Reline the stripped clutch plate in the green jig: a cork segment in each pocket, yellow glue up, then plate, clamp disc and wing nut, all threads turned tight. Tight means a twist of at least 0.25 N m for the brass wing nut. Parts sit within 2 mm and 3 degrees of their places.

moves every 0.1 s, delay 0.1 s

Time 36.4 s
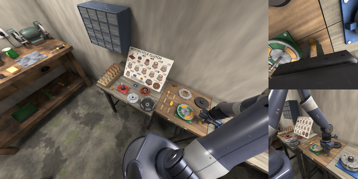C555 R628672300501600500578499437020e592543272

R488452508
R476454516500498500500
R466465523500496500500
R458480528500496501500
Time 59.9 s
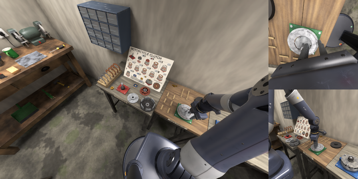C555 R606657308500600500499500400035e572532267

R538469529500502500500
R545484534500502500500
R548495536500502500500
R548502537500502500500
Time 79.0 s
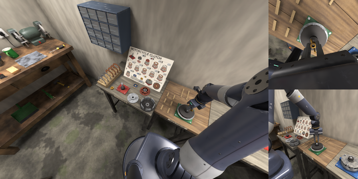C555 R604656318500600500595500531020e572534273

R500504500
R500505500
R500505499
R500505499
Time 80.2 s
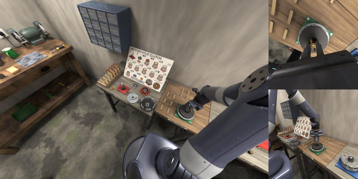C555 R604661318500600499598500519020e574536275

R500500499500543500500
R500500499500547500500
R500500499500549500500
R500500499500544500500
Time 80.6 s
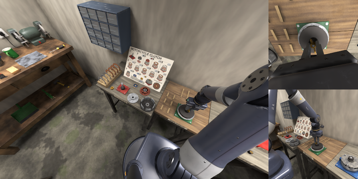C555 R604661318500600500588500452020e574536275

R500500499499526500500
R499500499499509500500
hold
hold
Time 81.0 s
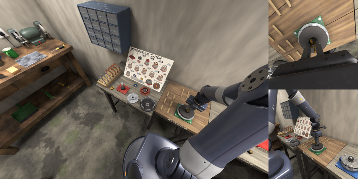C555 R604661318500600499574499433020e574536275

R499500499500500500528
hold
R500500500
hold
hold
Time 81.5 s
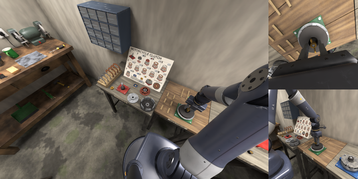C555 R604661318500600499574499433044e574536276

hold
R502499500
R510498505501495500500
R520498509501490500500
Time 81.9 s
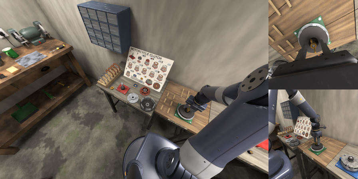C555 R604661319500600499575499434048e575536276

R524499503500488500500
R522500493500488500500
R517499487500488500500
R511499484500488499500
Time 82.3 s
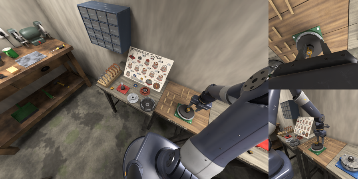C555 R614660319500600499585500448048e580538276

R503499483500488499500
R495499484500488500500
R490500485500488500500
R486500487500488500500
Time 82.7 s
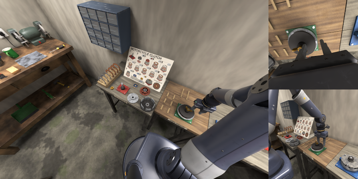C555 R614660312500600500594500465048e579536272

R482499495500487500500
R481500505500487500500
R485500514499488500500
R491500520499488501500
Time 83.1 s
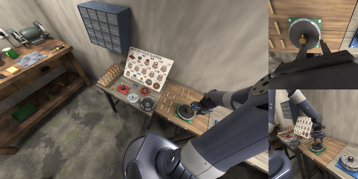C555 R607660312501600500599499483047e575535273

R496500523500488501500
R501500523501488500500
R508500521501488500500
R514500517501488500500
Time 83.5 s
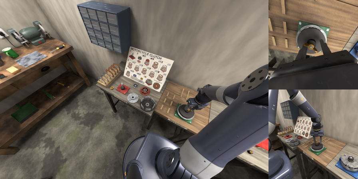C555 R607661322500600499600500502048e576538278

R518500508501489500500
R520500501500488500500
R516499492500488500500
R509499486500488500500
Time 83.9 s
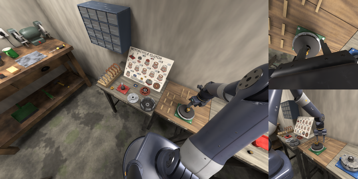C555 R614661325500600499598500520048e580540279

R504499482500488500500
R501500482500488500500
R493500484500488500500
R485500488500488500500
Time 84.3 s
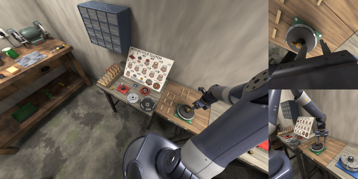C555 R615661318500600499593500538047e580538275

R479499496500488500500
R477499503500488500500
R480500511500488500500
R485500516500488500500
